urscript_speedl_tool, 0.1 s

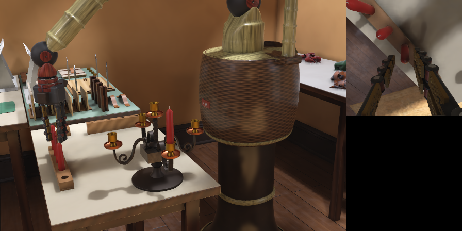R -415 490 1269, 0 100 0, 96 0 -29, 37. Base. Camera 1378, -1 32 95, 100 3 0

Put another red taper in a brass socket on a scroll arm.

speedl(in_tool([-0.005, -0.002, 0.126, -0.01, -0.02, -0.04]), a=5)
rq_move(183)
set_base([0.000, 0.000, 0.00])
